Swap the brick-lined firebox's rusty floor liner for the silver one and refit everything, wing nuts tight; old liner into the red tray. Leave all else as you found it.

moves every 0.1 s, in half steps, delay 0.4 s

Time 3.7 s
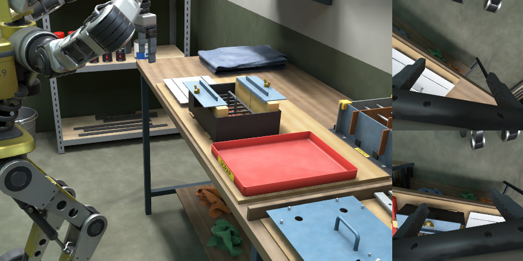C525 R466590572500600500434500575110e459554503 L452601637500600500434500575110e392557676

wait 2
R502500498502504500500
R508498498504508502500
R512498497506512502500
R516498495510518502500e495516486
R520498495512522505500e495522482
R524496493516526507500e497530482
R528498493516530509500e501536482
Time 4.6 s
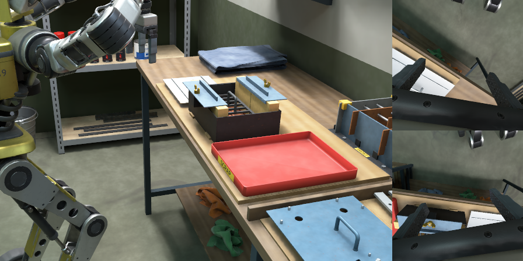C525 R467590572499600502437498577110e459555502 L452601637500600500434500575110e392557676

R532500493518534509500e501540482
R534504496519536513500e505546486
R536506500521536515500e507554486
R538508502521536517500e512556495
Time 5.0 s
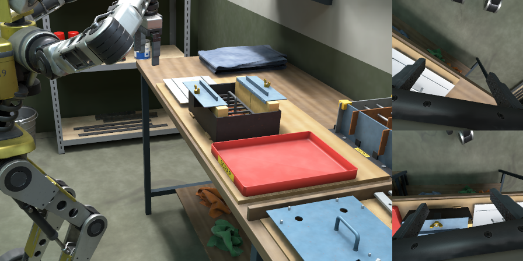C525 R472590571496599512451488586110e459560499 L452601637500600500434500575110e392557676

R538512508519536521500e516556501
R537514514517534523500e522554509
R537516522517534525500e527554515
R537518532515532525500e527554521
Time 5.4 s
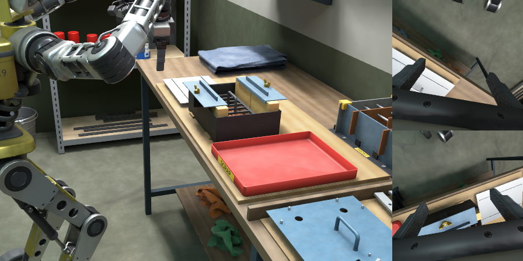C525 R479590570492596528477471593110e459570496 L452601637500600500434500575110e392557676

R534518542513528527500e538558536
R532516551509524526500e540544542
R527512561505522524500e540530550
R521510565501522522500e540516554
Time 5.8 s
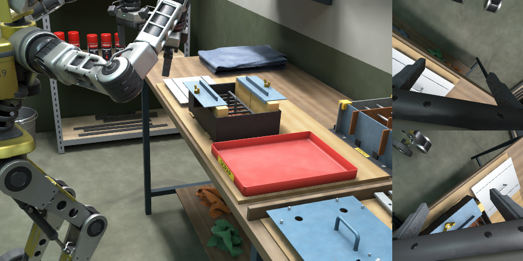C525 R487593574485589543508457590110e464582497 L452601637500600500434500575110e392557676

R517506571497518522500e539510560
R513502575493516518500e539502566
R509498576491516514500e535492566
R507494574488516509500e531480565
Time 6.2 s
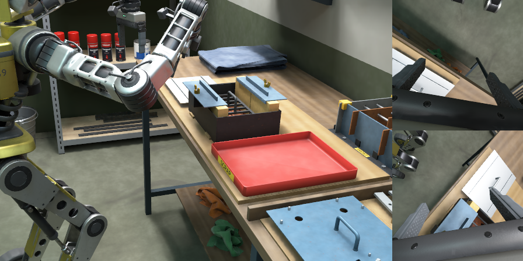C525 R494597587476582552534457584110e474592509 L452601637500600500434500575110e392557676

R505488572486516505500e527468563
R503484568486516503500e523464559
R501482562486516499500e516460557 Le500502500
R502482554484516495500e512456555
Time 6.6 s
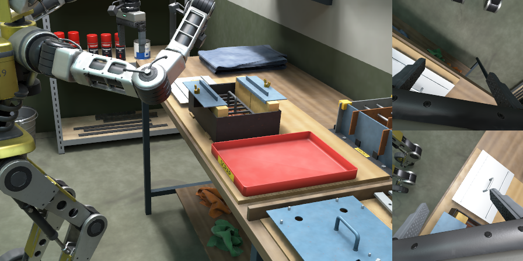C525 R496597601473582550547466581110e480592520 L452601637500600500434500575110e392557676

R502480548484516493500e506454546
R502478542486516493500e502452542
R504478536488518491500e498458534
R505480528490516490500e497460530
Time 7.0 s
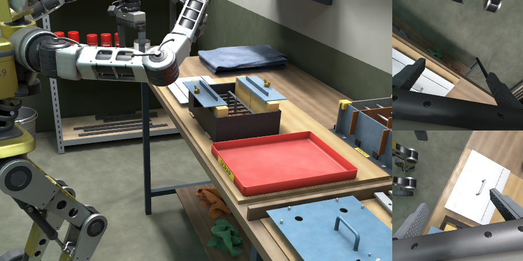C525 R497594615477587543557476579110e485584533 L452602637500600500434500575110e393557676

R505480522490514490500e495464526
R505482518492512492500e495468522
R503486514494510494500e495474516
R504490508496508496500e496482510
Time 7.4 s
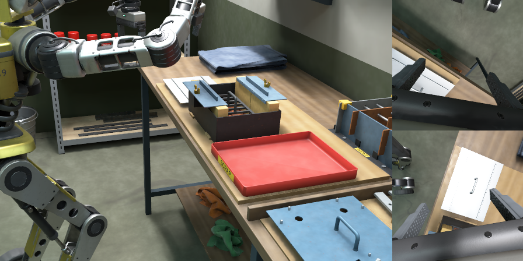C525 R497589624487592536565481573110e485575543 L452601637500600500434500575110e392557676

R502494504498504496500
hold
hold
hold
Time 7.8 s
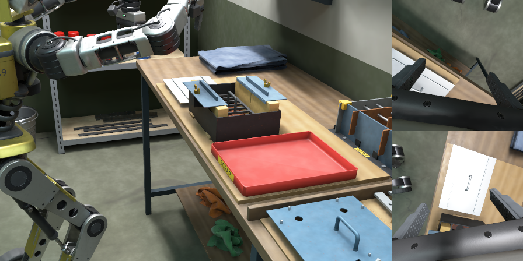C525 R498586627495595532570481569110e484568548 L452601637500600500434500575110e393557676

R483506511496514504460 L488498491500500500460
R465512522492530510460 L477496479500500500460
R444516536487554515460 L459494466500498500460
R436520539483576519472 L448492456500498500475
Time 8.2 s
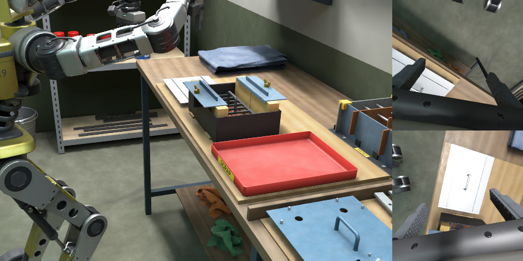C525 R498585628496595532571480568110e484566548 L452601637500600500434500575110e392557676

R434520541479586517500 L440490449500498500500
R438520537479590515500 L438490447500496500500
R440518535481590513500e482472553 L438490445
R440518535481592511500 L438490447
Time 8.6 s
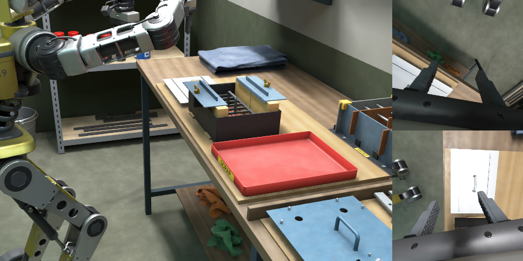C525 R488588634497597524592493539070e483564555 L444600630500600500433500574052e390555677

R436518539482592507500 L440490447498498502500e491474488
R434520541482588505500 L444492451498496502500e493474486
R442518535486568501500 L454494460
R457514526492546500500 L467496473
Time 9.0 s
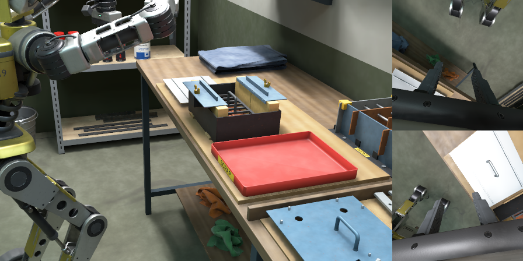C525 R477592641499599512598503483052e481561564 L433598620500600500432500573052e389552677

R477508515496522500500 L485498485500500500500
R492502506
hold
hold
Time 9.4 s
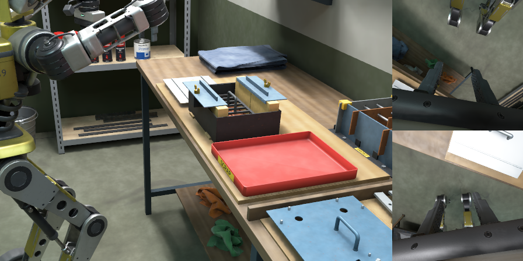C525 R463596649500600500572500431052e474556579 L421597611500600500430500572052e387546674

hold
B500500495
B500500486
B500500476
R502500498 B500500466
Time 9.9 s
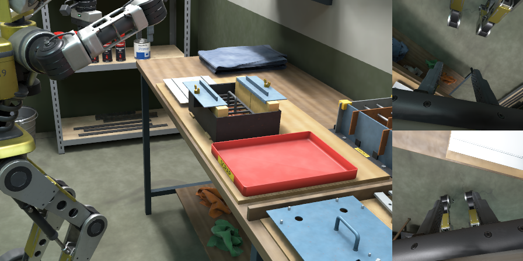C525 R462597650500600499570499429052e473556580 L421597610500600500430500572052e387546674

R502500498500502500500 B500500457
B500500449
B500500441
B500500434
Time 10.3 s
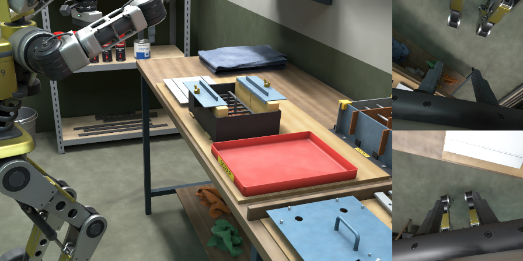C525 R464597646500600499567500426052e473556576 L422597608500600500433500574052e391546673

R500500498 L500500498 B500500428
B500500424
B500500421
B500500419
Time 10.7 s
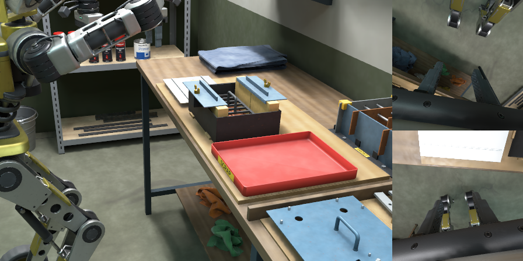C525 R473597631500600499555500417052e471556561 L425597599500600500445500583052e403546668

B499500418
B499500418
B500500420
B500500423
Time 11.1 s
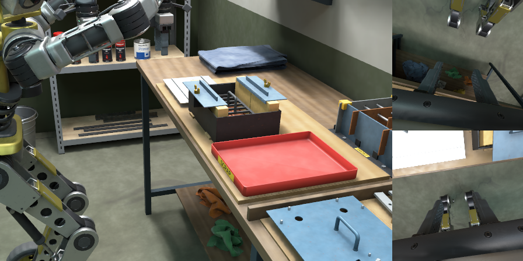C525 R481597603500600500532500405052e460556532 L427597584500600500467500594052e425546654

B500500427
B500500432
B500500438
B500500446
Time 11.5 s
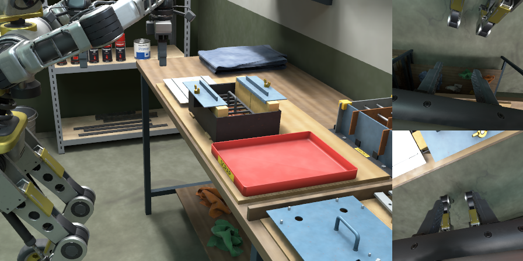C525 R482597574500600500509500400052e445556511 L425597569500600500491500600052e440546638

B500500454
B500500463
R502500502 B500500473
B500500483
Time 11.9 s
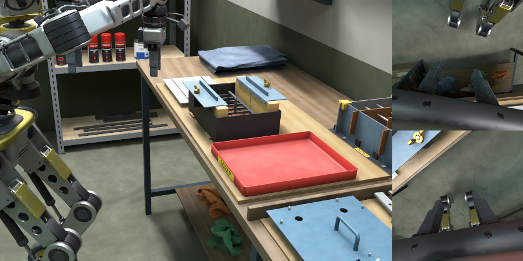C525 R478597554500600500491500400052e433556500 L421597559500600500508500600052e447546627

L502500502 B500500492
R500500502 B506500498
B517500501
B530500501
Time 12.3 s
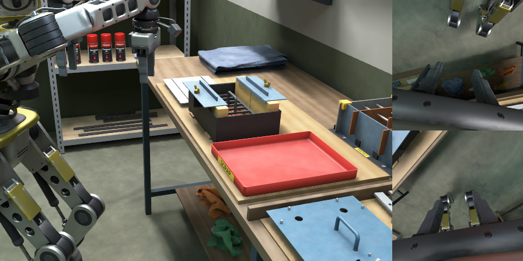C525 R474597542500600500480500402052e423556493 L418597553500600500520500598052e452546617

B542500500
B552500500
B559500500
L502500500 B564500500
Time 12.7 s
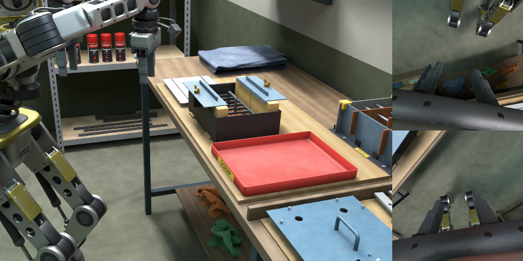C525 R476596540500600500478500402052e425556492 L420596552500600500521500598052e455546615

B565500500
B563500500
B558500500
B551500500
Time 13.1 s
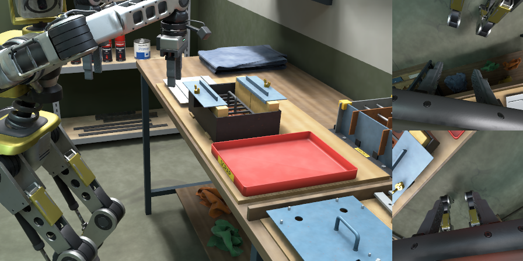C525 R497596535500600500479500402052e445556487 L440597547500600500521500598052e475546610

B542500500
B531500500
B518500500
B506500502
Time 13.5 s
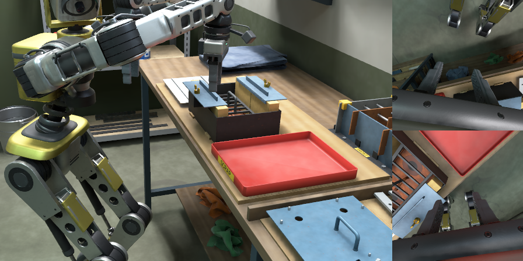C525 R523597528499600500479500402052e471556480 L467597540500600500521500598052e501546603

B502500510
B505500524
B510500539
R504502502500498500500 B513501552
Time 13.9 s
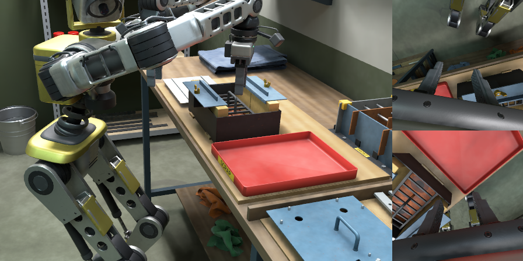C525 R537597524499600500479500402052e485556476 L481597536500600500521500598052e515546600

B516501562
L500500502 B517501569
R502502502 B518501574
B519501575
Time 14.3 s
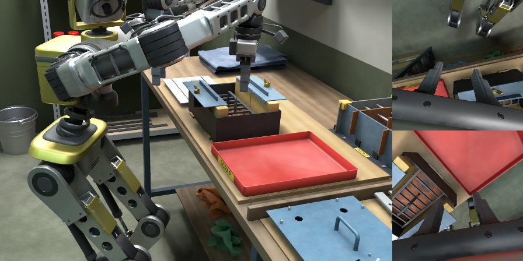C525 R541597530500600500485500401052e493556479 L484596539500600500515500599052e514546604

R500500502 B519501574
B517501569
B515501561
B512501551
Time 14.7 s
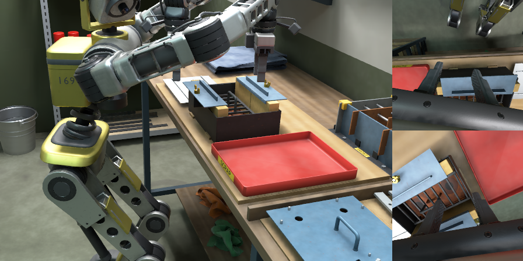C525 R553597553500600500506500400052e516556493 L496597550500600500495500600052e512546620

B509501538
R500498498 B506500524
R500498496 B503500510
hold
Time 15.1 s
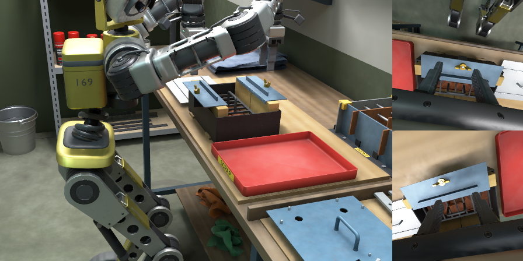C525 R561597578500600499526499403052e536556512 L505597563500600500475500597052e507546635

hold
R498500500
hold
hold
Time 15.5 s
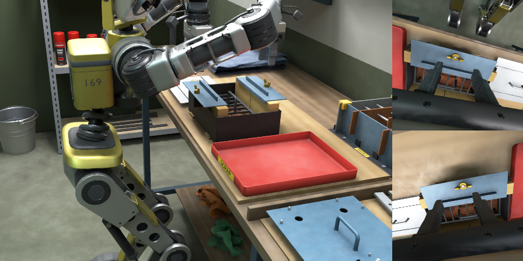C525 R563597588500600499534499406052e543556520 L508597568500600500467500594052e504546640

R502512496500502500494 L502514498500502500495
R504528490500506500500 L502530496500504500500
R509550486500508500500 L504548496500504500500
R507560486500506500500 L504558496500504500500
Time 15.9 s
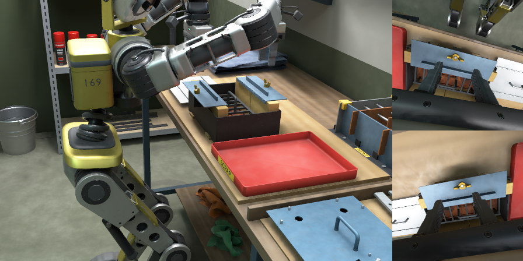C525 R562597587500600500534500406052e543556519 L508597568500600500467500594052e504546640

R504554492 L502554498
R502538498 L500540500
R500524500 L500524500
R500516500 L500514500
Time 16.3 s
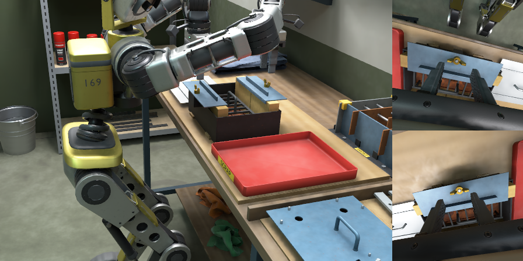C525 R564606585500600500529500404046e545560516 L509606568500600500470500595047e507550640

R500508500
L500502500
hold
R500500500500500500460 L500500500500500500460
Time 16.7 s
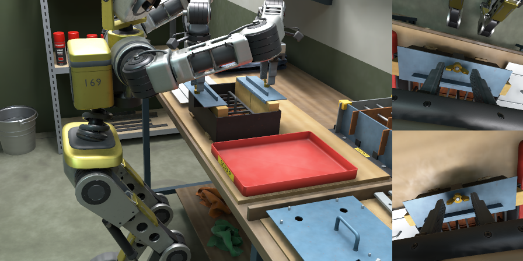C525 R564611585500600500529500404046e546562515 L509612568500600500470500595047e508553640

R500500500500500500460 L500500500500500500460
R500500500500500500460 L500500500500500500460
R500500500502500500490
R500500500502478500490 L500500500500478500500
R500500500500440500490 L500500500500440500500e486474497
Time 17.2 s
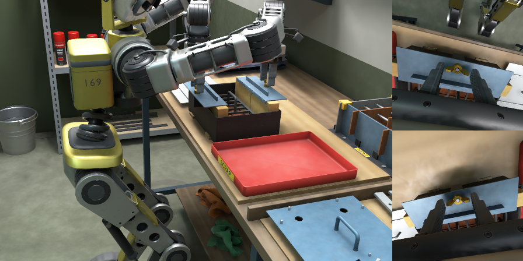C525 R564612585500600500529500404045e546563515 L509612567500600500470500595041e509553640

R500500500500434500500 L500500500500432500500
R500500500500462500500 L500500500500462500500
hold
hold
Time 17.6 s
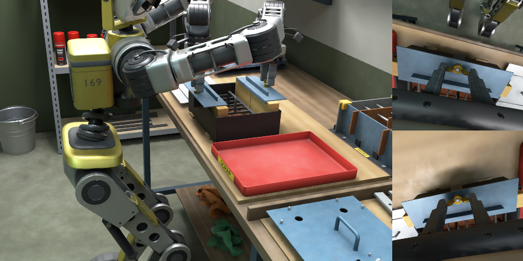C525 R564612584500600500535500406041e546563515 L509612567500600500465500594041e508553639

L500500500500500500500
hold
hold
R500500500500456500500 L500500500500456500500
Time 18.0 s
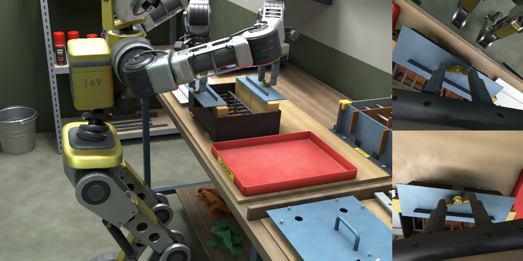C525 R564612584500600500561500421041e547564515 L509612567500600500438500578041e506549639

R500500500500414500500 L500500500500412500500
R500500500500394500500 L500500500500394500500
R500500500500400500512 L500500500500400500512e474462491
R500500500500436500500 L500500500500436500500
hold
R496500498498496502500
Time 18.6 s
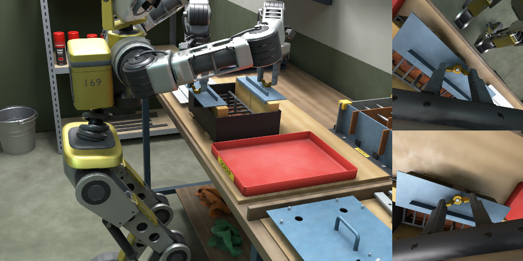C525 R564612584500600500582500443041e547565515 L509612567500600500417500556041e505546639

R496500500 L504498500
R499498520 L501498480
R504496538 L496496462
R519498529 L481496471
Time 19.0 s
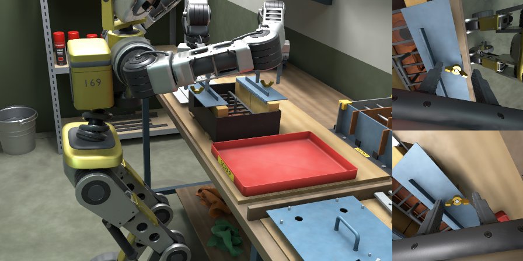C525 R564612585501600501599499487052e547567515 L508612567500600499401500512052e501541637

R532500505 L468498493
R524500497 L476500503500500500500
hold
hold
